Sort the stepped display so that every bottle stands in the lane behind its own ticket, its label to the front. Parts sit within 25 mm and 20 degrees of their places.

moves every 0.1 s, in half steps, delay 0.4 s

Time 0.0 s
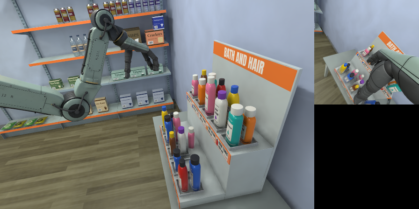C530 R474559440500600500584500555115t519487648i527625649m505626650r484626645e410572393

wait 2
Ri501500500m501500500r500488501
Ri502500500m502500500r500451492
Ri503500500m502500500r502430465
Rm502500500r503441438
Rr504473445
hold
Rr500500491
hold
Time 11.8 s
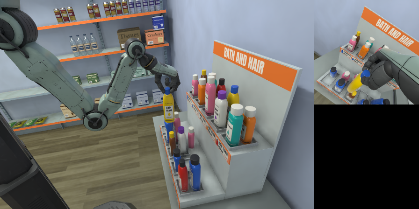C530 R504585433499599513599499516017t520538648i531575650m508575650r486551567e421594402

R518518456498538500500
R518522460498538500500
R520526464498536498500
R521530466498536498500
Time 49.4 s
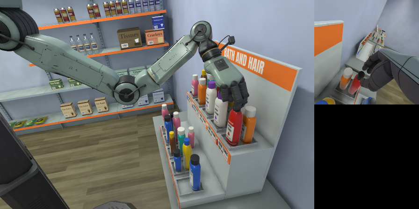C530 R557576379524597500514496401036t520528648i532584650m508583649r487550572e461567401

R438564556r500500502
R442564557
R444564557
R444564559502500500500
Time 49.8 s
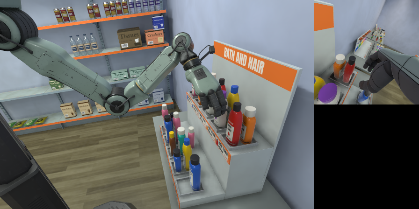C530 R542586386525597500514497401044t519524648i531588650m508588650r487549579e447579404

R446564559
R448564559502500500500
R448564559
R448566559
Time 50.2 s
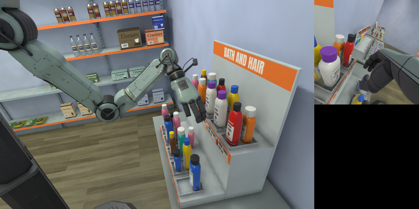C530 R529600399525597501514497401045t520524648i531588650m508588650r487548580e433588407

R448566557504500500500
R448568555
R450570553
R457570548502498500500
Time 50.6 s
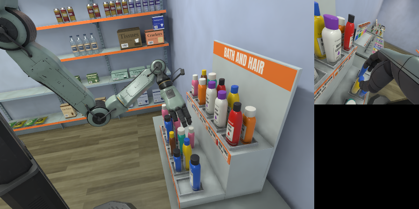C530 R517615412526597501514498401045t520524648i531588650m508588650r487548580e420593409

R466566539
R480552524
R493534509
R500516502
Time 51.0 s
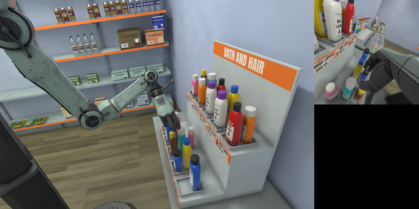C530 R506630423526596503514499401045t520524648i531588650m508588650r487548580e411596409

hold
hold
hold
R500512498t500503500i500497500m500496500
